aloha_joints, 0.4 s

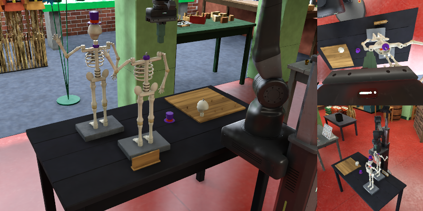R joints -51 17 73 0 90 56, 387 294 497, 0 0 -100, 9 100 0, 0. Torso joints 524. Base. Camera -625 1006 814, 73 -52 -44, -56 -83 3
[-0.882, 0.288, 1.282, -0.002, 1.573, 0.976, 0.00, 0.524, 0.000, 0.000, 0.000]

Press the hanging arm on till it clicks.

[-0.850, 0.266, 1.363, 0.059, 1.443, 0.946, 0.00, 0.524, 0.000, 0.000, 0.000]
